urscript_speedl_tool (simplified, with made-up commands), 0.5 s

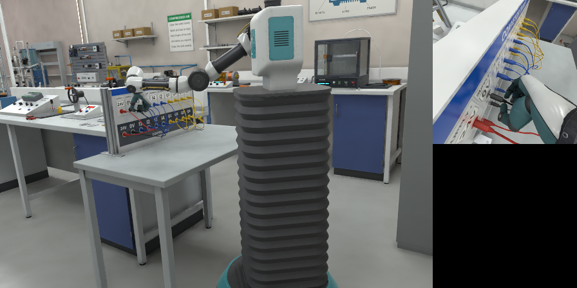R -429 276 1831, -47 88 8, 57 23 79, 3, tips 17 34 107, 18 61 108, 6 43 74, -10 40 66, -21 39 60. Base. Camera 1256, -1 25 97, 100 6 0

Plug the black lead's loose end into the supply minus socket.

speedl(in_tool([0.006, -0.002, 0.001, 0.00, 0.00, 0.00]), a=5)
rq_move(254)
set_thumb([0.001, 0.003, -0.006])
set_index([0.001, -0.008, -0.005])
set_middle([0.001, -0.003, -0.004])
set_ring([0.000, 0.000, 0.000])
set_little([0.000, 0.000, -0.002])
set_base([0.000, 0.000, 0.000])
